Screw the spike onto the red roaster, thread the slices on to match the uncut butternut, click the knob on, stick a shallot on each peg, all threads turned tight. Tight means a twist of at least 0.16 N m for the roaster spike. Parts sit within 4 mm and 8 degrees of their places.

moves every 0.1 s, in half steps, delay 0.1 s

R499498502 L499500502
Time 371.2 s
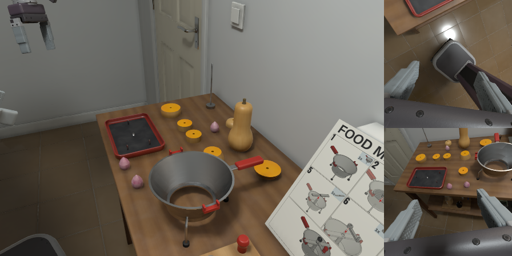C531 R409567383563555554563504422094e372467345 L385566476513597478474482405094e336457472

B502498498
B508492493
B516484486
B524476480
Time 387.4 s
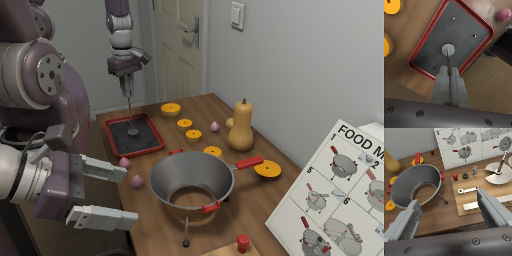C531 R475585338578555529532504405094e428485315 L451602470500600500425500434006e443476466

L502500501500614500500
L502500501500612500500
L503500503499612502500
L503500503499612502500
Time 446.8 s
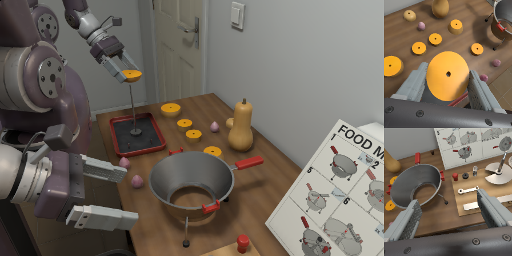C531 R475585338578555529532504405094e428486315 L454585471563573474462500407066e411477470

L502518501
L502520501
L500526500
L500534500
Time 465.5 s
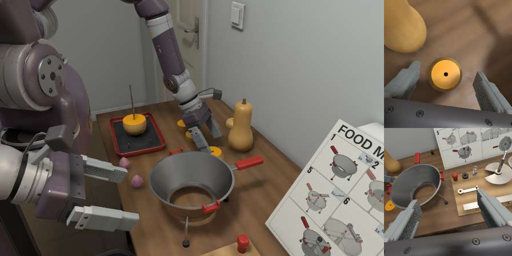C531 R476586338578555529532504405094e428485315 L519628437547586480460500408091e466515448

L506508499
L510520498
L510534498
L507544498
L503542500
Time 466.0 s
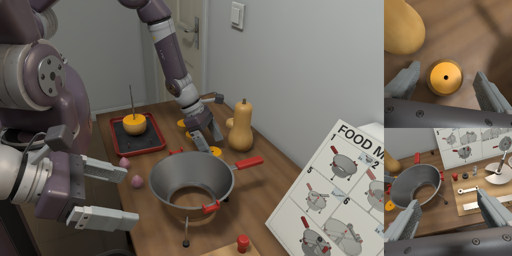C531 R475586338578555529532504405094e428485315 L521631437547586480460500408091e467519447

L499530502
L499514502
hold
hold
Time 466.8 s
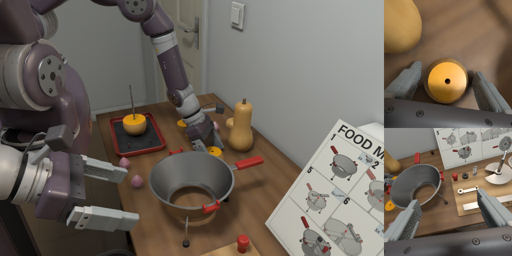C531 R476586337578555529532504405094e428485315 L522639436547586480460500408087e469526447

L497498500500500500496
hold
L499498502500500500496
L499500502
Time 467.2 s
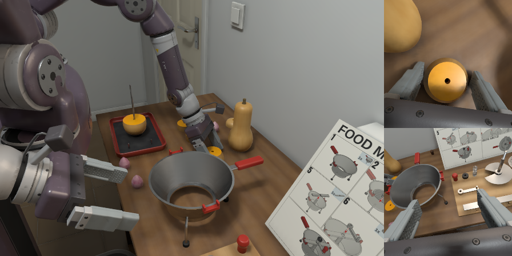C531 R476586338578555529532504405094e428485315 L522639436547586480460500408079e468526447

L499500502500500500496
hold
hold
L499500502498500499496
hold
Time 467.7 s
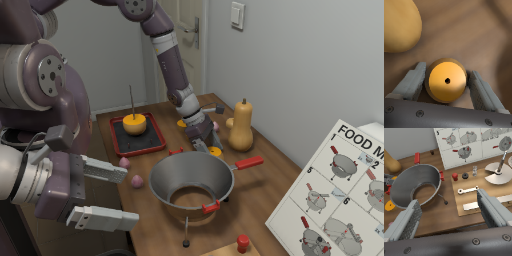C531 R475586337578555529532504405094e428485315 L522640436547586480460500408073e468526447

L500500500500500500500
L500500500500500500496
hold
hold
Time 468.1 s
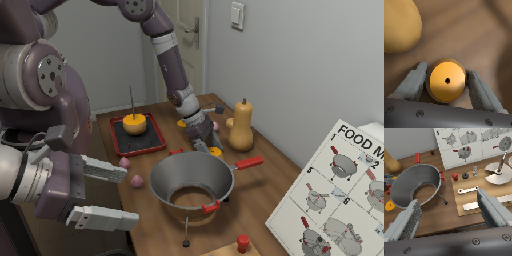C531 R475586338578555529532504405094e428485315 L522640436547586480460500408070e468526447

hold
hold
L499498502500500500497
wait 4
L499498502500500500497
hold
hold
hold
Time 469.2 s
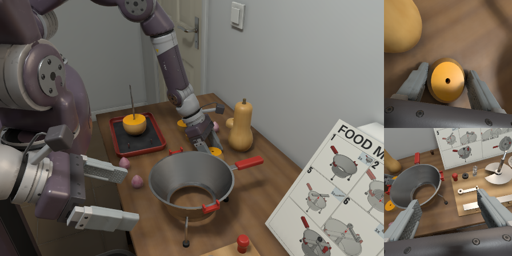C531 R476586338578555529532504405094e428485315 L522640436547586480460500408066e469526447

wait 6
L497492500
L494482501
L489472504
L482464509
L474454512
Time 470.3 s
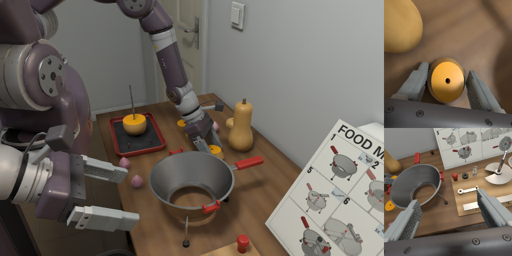C531 R476586338578555529532504405094e428485315 L521637437547586480460500408065e468523448

L464448515
L456446518
L452444520
L449442521
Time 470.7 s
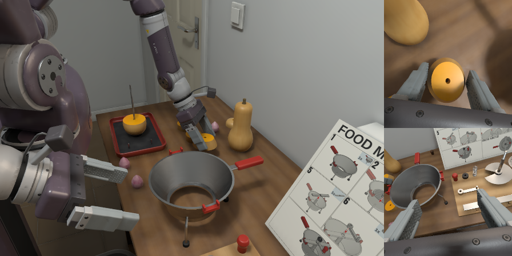C531 R476586338578555529532504405094e428485315 L514626439547586480460500408065e462512450

L447444521
L447444521
L447444521
L447444521
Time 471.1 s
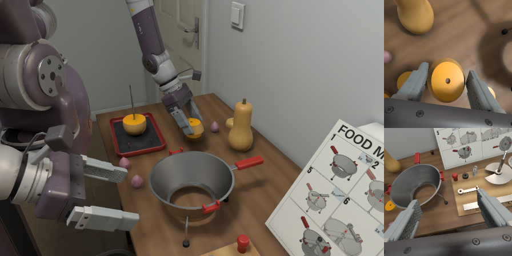C531 R476586338578555529532504405094e428485315 L503615444548586480460500408065e454500452

L445446522500498500500
L447448524
L445448522
L444448524
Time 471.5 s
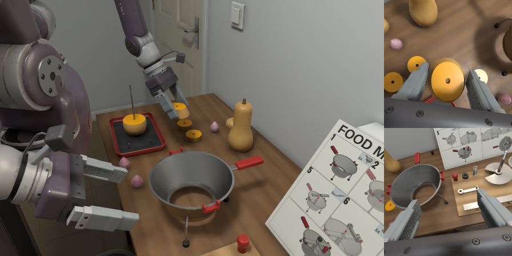C531 R475586338578555529532504405094e428485315 L494605447548585480461501408065e443489455

L444448524
L443452525
L441454524
L439458527
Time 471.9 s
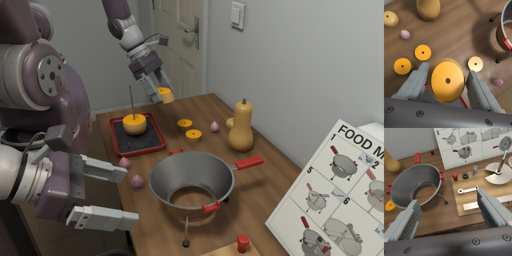C531 R475586338578555529532504405094e428485315 L480593453548585480461501408065e432478456

L437462529
L435466529
L433472531499498502500
L431482534
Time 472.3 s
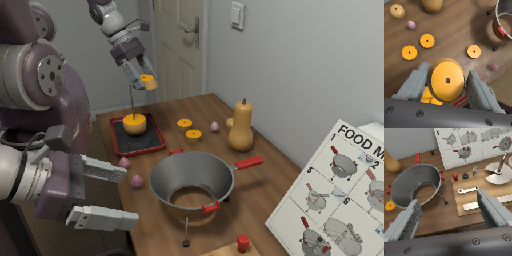C531 R475586338578555529532504405094e428485315 L467585458548585480461500408065e420470457

L431490534
L433498531e465498508
L439506527e470504511
Re498500496 L448510525e480506518
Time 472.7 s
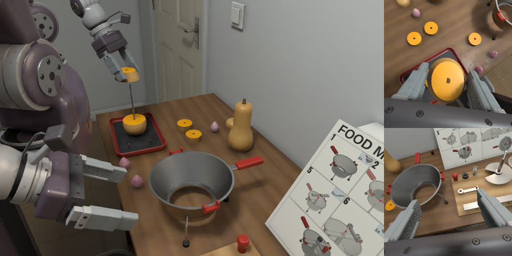C531 R475586338578555529532504405094e428485315 L453582465548585480462500407065e412467459

L459510521e488506524
L472510516e492506519
L481508510e494506513
L491504505e496504507
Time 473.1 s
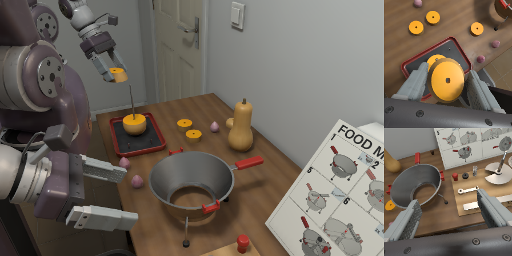C531 R475586338578555529532504405094e428485315 L444584469548585480462500407065e409469463

Le499502504
hold
hold
hold
hold
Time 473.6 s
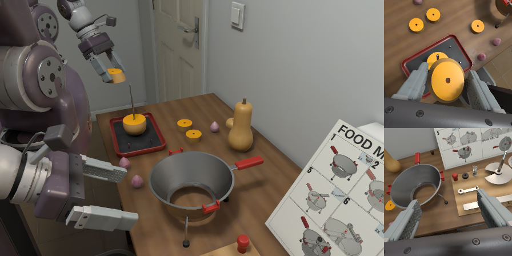C531 R475585338578555529532504405094e428485315 L443585469548586480462500407065e408469464

hold
L502500501
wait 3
L509500502
L519500502
L532502503
L540502505
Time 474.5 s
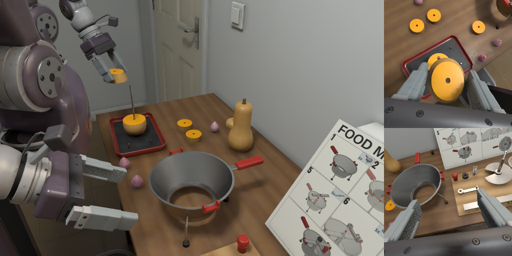C531 R475585338578555529532504405094e428485315 L445585469548586480462500407065e410469464

L542502506
L537502505
L527506502
L517508501
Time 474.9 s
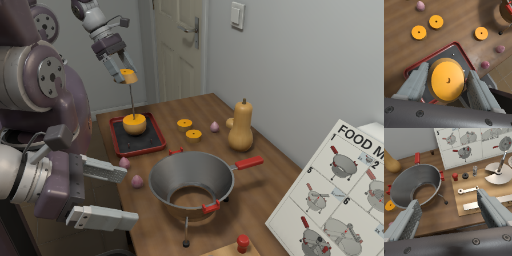C531 R475586338578555529532504405094e428485315 L453586470547586480462500408065e414470465

L507512501
L502516501
L499520502
L499520502
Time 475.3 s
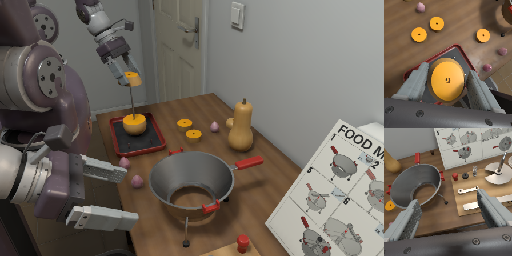C531 R475586338578555529532504405094e428485315 L455589470548586480462500407065e416473467

L500524500
L500532500
L500544500
L499552502
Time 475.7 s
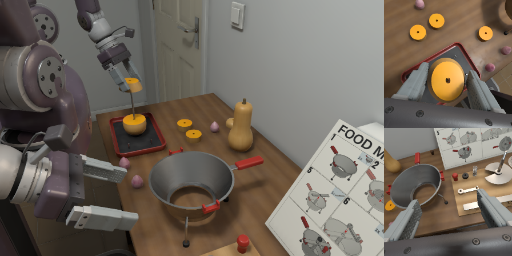C531 R475585338578555529532504405094e428485315 L455594471548586480462500407065e419478470

L499562502
L498570499e525564533
L498572499
L498566499
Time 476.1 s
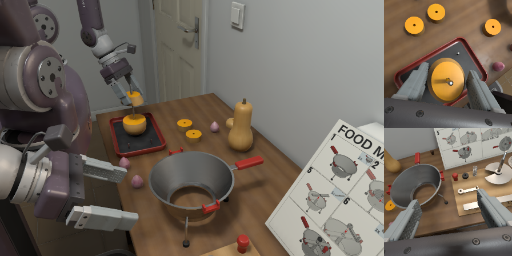C531 R475586338578555529532504405094e428485315 L455607471548585480462500407065e423489476

L498554499
L498544499
L498532499
L498522499
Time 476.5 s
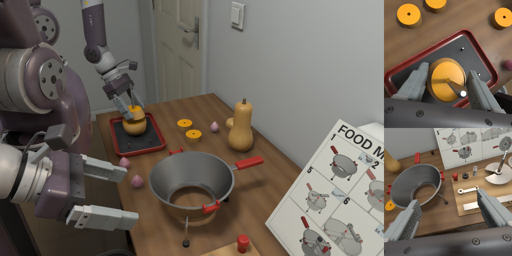C531 R475585338578555529532504405094e428485316 L455620471548585480462500407065e426501481

L498510499
hold
hold
L498500499499500502525
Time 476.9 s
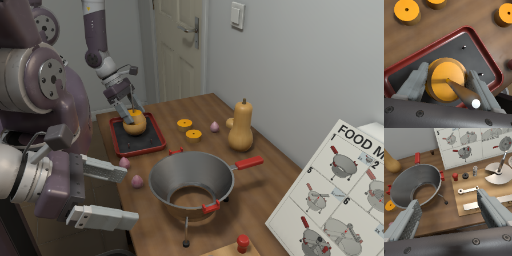C531 R475585338578555529532504405094e428485316 L455623471548585481462500407065e427504482

hold
hold
hold
hold
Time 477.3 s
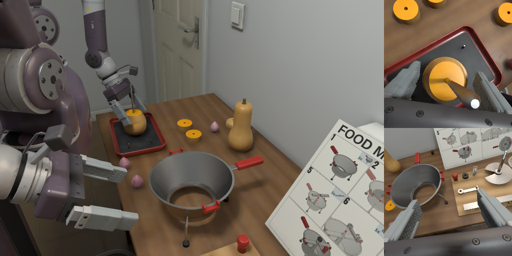C531 R475586338578555529532504405094e428485316 L455623471548586480462500407090e427504482

hold
L497486503
L495470506
L498448509502498501500
L507430511502494501500
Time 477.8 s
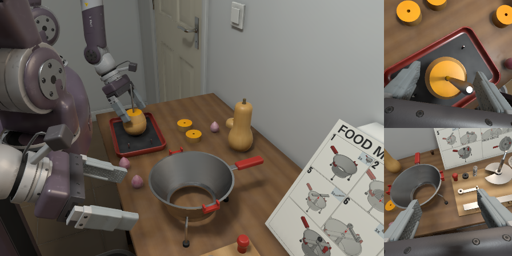C531 R475585338578555529532504405094e428485316 L454619471548586480463500407090e426502482

L531422510502490501500
L554424510500490503500
L571440512500490503500
L578458515499490502480
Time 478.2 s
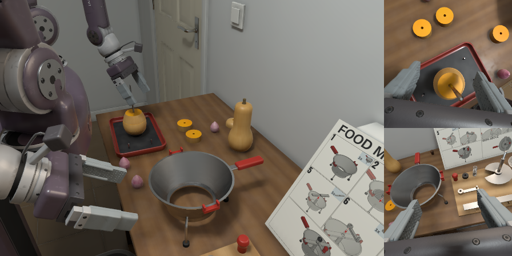C531 R475585338578555529532504405094e428485316 L462603474547587485469500405090e425487474

L576486521499492502500
L570512529500492500500
L567540535500490500500
L562562538502488501500
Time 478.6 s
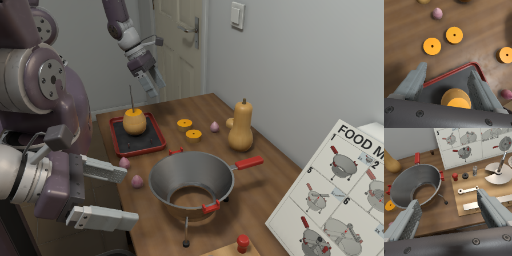C531 R475585338578555529532504405094e428485316 L477602478547588488475500403070e433485472

L556578533500488503500
L551586526502488501500
L544584516502490501500
L538576508503490503500
